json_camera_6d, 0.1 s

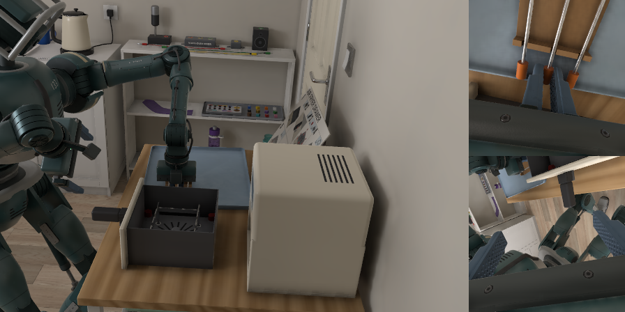R -327 15 1077, 13 33 94, -8 94 -32, 110. L -171 129 1485, -5 90 44, 100 2 7, 10. Base. Camera 1587, 5 -90 -44
{"right": {"position": [-0.327, 0.015, 1.077], "rotation": [0.988, 0.029, -0.150, -0.077, 0.944, -0.320], "gripper": 0.110}, "left": {"position": [-0.171, 0.129, 1.485], "rotation": [-0.050, -0.442, 0.896, 0.998, 0.021, 0.066], "gripper": 0.010}, "base": [0.000, 0.000, 0.000]}

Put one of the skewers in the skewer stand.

{"right": {"position": [-0.327, 0.015, 1.078], "rotation": [0.988, 0.029, -0.150, -0.076, 0.944, -0.320], "gripper": 0.110}, "left": {"position": [-0.169, 0.098, 1.466], "rotation": [0.024, -0.437, 0.899, 0.999, 0.053, -0.001], "gripper": 0.000}, "base": [0.000, 0.000, 0.000]}
